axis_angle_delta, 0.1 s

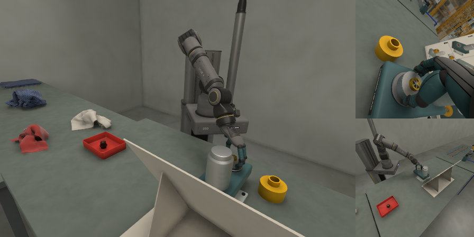R 504 -39 944, 0 0 -100, 97 23 0, 46, tips 6 10 104, 20 68 105, 3 70 105. Base. Camera 1006 -305 1308, -91 13 -38, 13 99 3

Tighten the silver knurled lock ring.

position: 0.0 0.0 0.0; rotation: -0.07 0.11 -0.99 1.2; gripper: 3.3; thumb: 0.1 0.2 0.0; index: -0.1 -0.1 0.0; middle: 0.0 0.0 0.0
base: 0.0 0.0 0.0
